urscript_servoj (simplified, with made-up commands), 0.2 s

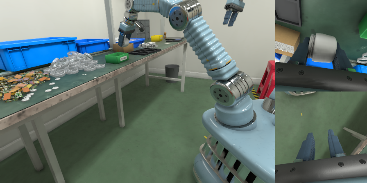R joints -57 21 -47 65 14 104 14, 442 -89 912, -6 31 -95, -1 95 31, 32. L joints 12 20 -11 56 -18 68 17, 578 539 834, 42 25 -87, -64 76 -9, 51. Torso joints 239. Camera -392 696 931, 89 -21 -40, -25 -97 -5
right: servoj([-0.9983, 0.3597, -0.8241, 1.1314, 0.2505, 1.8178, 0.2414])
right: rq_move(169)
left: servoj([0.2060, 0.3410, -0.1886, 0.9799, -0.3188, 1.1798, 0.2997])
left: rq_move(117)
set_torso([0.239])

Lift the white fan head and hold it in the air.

right: servoj([-0.9651, 0.3896, -0.7698, 1.1546, 0.4047, 1.7392, 0.2694])
left: servoj([0.2534, 0.2670, -0.1405, 1.0731, -0.2436, 1.1212, 0.1204])
left: rq_move(135)
